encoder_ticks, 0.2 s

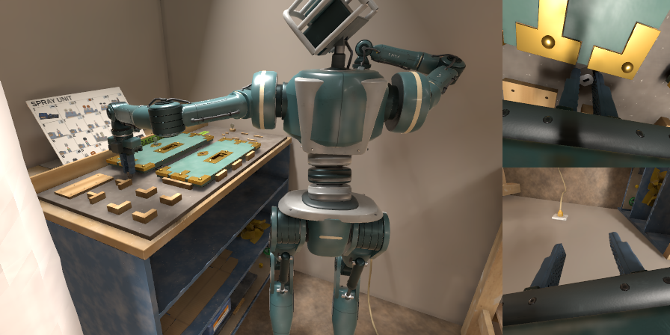R joints 107 41 -80 117 -69 103 -102, 359 -139 228, 0 0 -100, 0 100 0, 60. L joints 93 138 -96 88 -92 86 -66, 12 692 42, -1 0 -100, -29 -96 0, 18. Torso joints 373. Base. Camera -906 136 461, 91 12 -39, 12 -99 -1
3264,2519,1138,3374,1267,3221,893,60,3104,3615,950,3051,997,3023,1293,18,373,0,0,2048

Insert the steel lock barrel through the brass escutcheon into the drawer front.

3262,2520,1137,3375,1265,3219,893,60,3109,3617,967,3053,992,3043,1293,0,374,0,0,2048
